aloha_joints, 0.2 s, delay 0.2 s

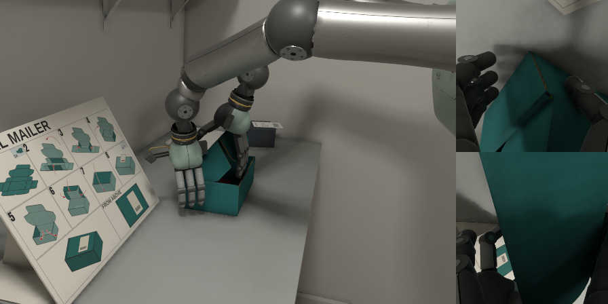R joints 106 7 -119 87 -60 -3 -9, 620 -11 977, 33 0 -94, -94 0 -33, 126, tips 0 -76 145, 23 73 147, 0 73 147, -23 75 147. L joints 94 8 -125 56 -50 29 -89, 672 60 903, 1 -23 -97, 54 -82 20, 78, tips 0 49 145, 23 -47 147, 0 -47 147, -23 -48 147. Torso joints 792. Base. Camera 357 907 1325, 23 -91 -33, -96 -27 7
[1.642, 0.136, -2.190, 0.978, -0.865, 0.507, -1.555, 0.62, 0.000, 0.049, 0.145, 0.023, -0.047, 0.147, 0.000, -0.047, 0.147, -0.023, -0.048, 0.147, 1.841, 0.117, -2.077, 1.526, -1.053, -0.050, -0.160, 1.00, 0.000, -0.076, 0.145, 0.023, 0.073, 0.147, 0.000, 0.073, 0.147, -0.023, 0.075, 0.147, 0.792, 0.000, 0.000, 0.000]

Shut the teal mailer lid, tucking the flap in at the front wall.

[1.643, 0.137, -2.190, 0.984, -0.864, 0.507, -1.560, 0.61, 0.000, 0.046, 0.145, 0.023, -0.047, 0.146, 0.000, -0.047, 0.147, -0.023, -0.048, 0.147, 1.855, 0.119, -2.085, 1.554, -1.053, 0.001, -0.138, 1.00, 0.000, -0.075, 0.145, 0.023, 0.074, 0.147, 0.000, 0.073, 0.147, -0.023, 0.072, 0.148, 0.791, 0.000, 0.000, 0.000]
